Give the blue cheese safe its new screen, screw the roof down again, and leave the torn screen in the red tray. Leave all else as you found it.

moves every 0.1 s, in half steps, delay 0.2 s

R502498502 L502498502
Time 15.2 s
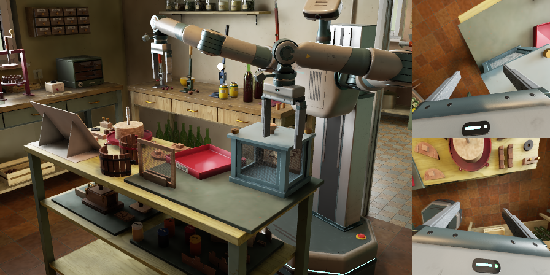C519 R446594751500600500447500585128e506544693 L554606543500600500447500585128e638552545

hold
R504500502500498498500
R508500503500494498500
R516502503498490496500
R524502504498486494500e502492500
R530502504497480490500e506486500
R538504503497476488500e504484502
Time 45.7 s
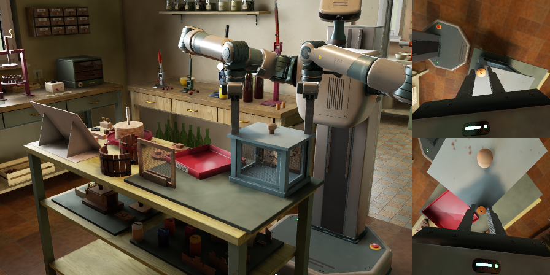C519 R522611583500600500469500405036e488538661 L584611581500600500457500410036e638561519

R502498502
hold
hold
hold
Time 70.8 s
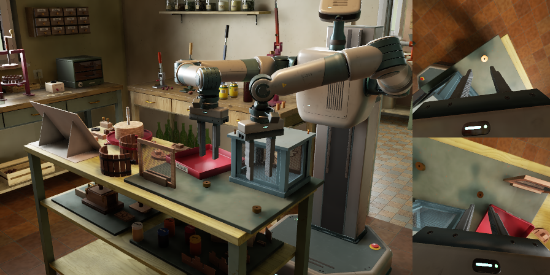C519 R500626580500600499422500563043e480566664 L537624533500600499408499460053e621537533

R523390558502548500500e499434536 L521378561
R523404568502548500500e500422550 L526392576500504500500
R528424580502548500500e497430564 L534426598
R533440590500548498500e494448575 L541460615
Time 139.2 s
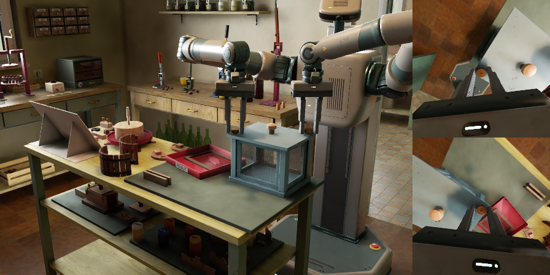C519 R522611584500600500403500526027e485548660 L584611580500600500400500501034e649519531

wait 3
R500498502500504500500 L502498502500504500500
R500498502500528500500 L502498502500520500500
R500498502500558500500 L502498502500544500500
R500498502500590500500 L502498502500578500500e495526484
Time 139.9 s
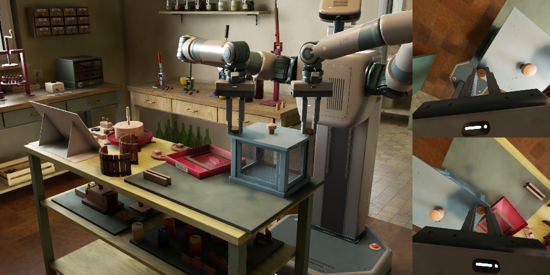C519 R522611584500600500405500530026e485548660 L584611580500600500400500504024e649520531

R500498502500614500500 L502500502500606500500
R500498502500626500500e506478502 L502498502500624500500
R500498502500632500500 L502498502500630500500
R500498502500634500500 L502498502500634500500e494546478
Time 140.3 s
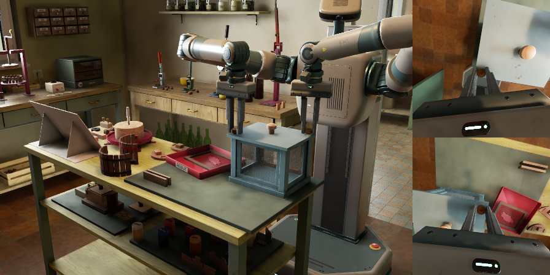C519 R522611584500600500436500577026e486545660 L584611580500600500416500554024e648524528

R500498502498636500500 L500498502500634500500
R500498502498636500500e508472503 L500500502500634500500
R500498502500636500500 L500500502500634500500
R500498502500636500500 L500498502500634500500
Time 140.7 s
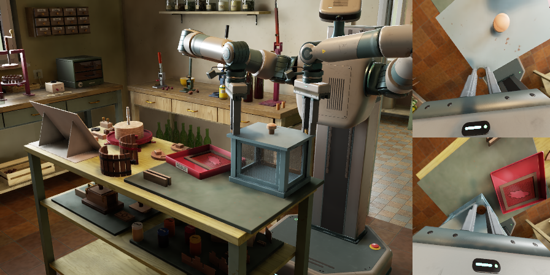C519 R522611583500600500507500600026e487541661 L584611580500600500476500597024e647532525

R500498502500636500500e512472501 L500498502500634500500e493542485
R500498502500636502500 L500498502500634500500
R500498502500630502500 L500500502500630500500
R502498502500478500500 L502498502500478500500
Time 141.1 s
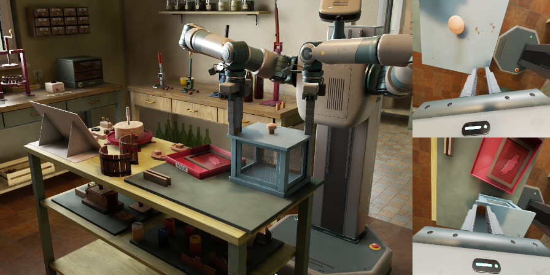C519 R522611583500600500574500567026e489536661 L584611580500600500550500587024e646538523

hold
hold
hold
hold
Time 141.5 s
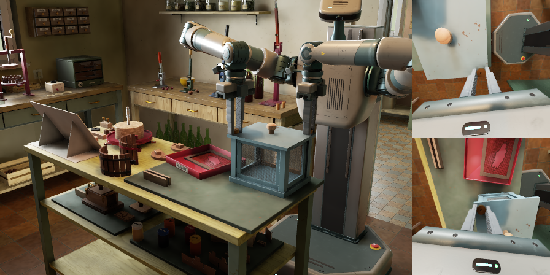C519 R522611583500600500572500569025e488537661 L584611580500600500548500588024e645539522

R500498502500502500500 L502498502500522500500
R500498502500510500500e502494498 L500498502500550500500e496512496
R500498502500516500500 L502498502500556500500
R500498502500520500500 L502498502500544500500
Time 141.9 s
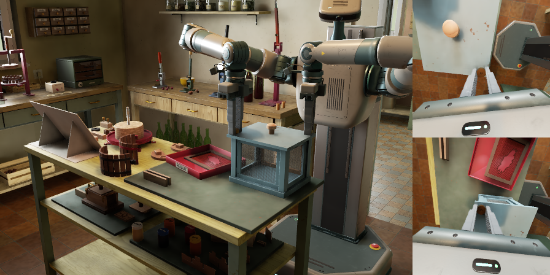C519 R522611583500600500569500573025e488537661 L584611580500600500551500586024e645539522

R502498502500518500500 L502498502500526500500
hold
hold
hold
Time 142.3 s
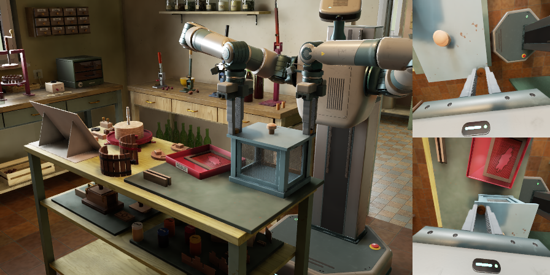C519 R522611584500600500574500567025e489536661 L584611580500600500565500576024e645540522

hold
R500498500500504500536 L500498504500504500536
hold
hold
hold
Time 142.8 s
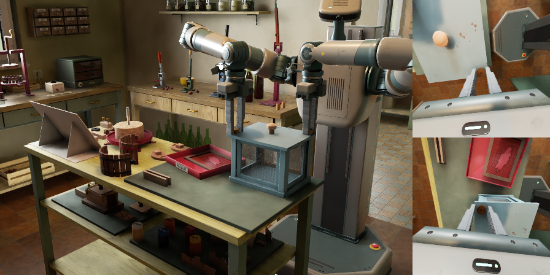C519 R522611583500600500575500566061e489536661 L584611580500600500566500575058e645540522

R502486502 L502486500
R502462502 L502462500
R494432506500496500500 L510432495500496500500
R483408517500486500500 L521408486500486500500
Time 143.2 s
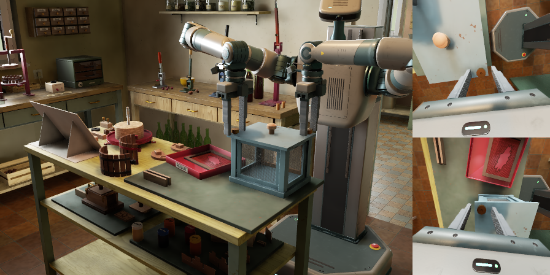C519 R522609583500600500575500566061e489535662 L584609580500600500567500575060e645539522

R466402531500474500500 L538402473500474500500
R451410544500462500500 L553412462500462500500
R447430546500460500500e488488553 L557430457500460500500e588468501
R451446542500464500500 L551448462500464500500
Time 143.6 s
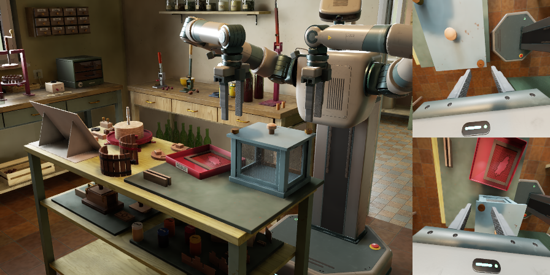C519 R517594587500600500567500574061e489531667 L589595576500600500557500582060e654532523

R466464531500474500500 L536464473500474500500
L521480486
hold
hold
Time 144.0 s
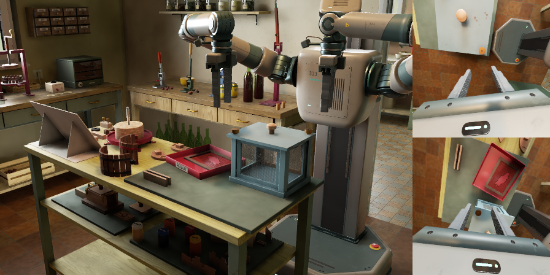C519 R511587593501600500553500585061e487530674 L596588571500600500542500591060e665529523

R500498502
hold
hold
hold
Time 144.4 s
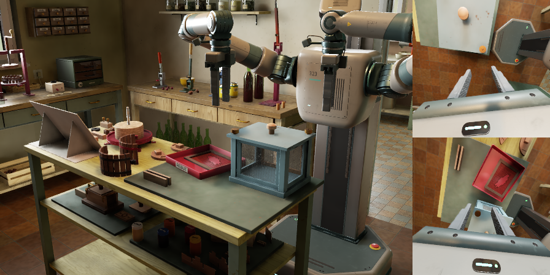C519 R510587593501600500553500585061e487529674 L596588571500600500542500591060e666529523

hold
hold
hold
hold
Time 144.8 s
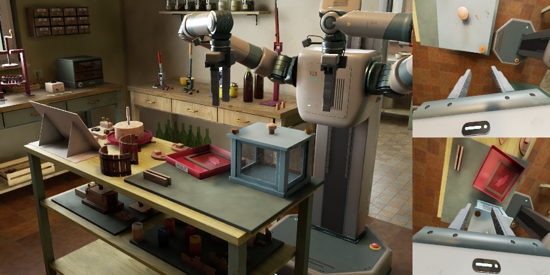C519 R510587593501600500553500585061e487529674 L596588571500600500542500591060e665529523

hold
hold
hold
hold
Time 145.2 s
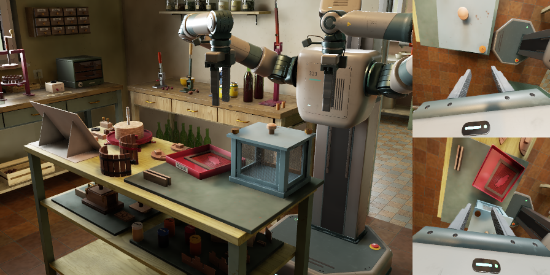C519 R510587593501600500553500585061e487529674 L596588571500600500542500591060e665529523

done
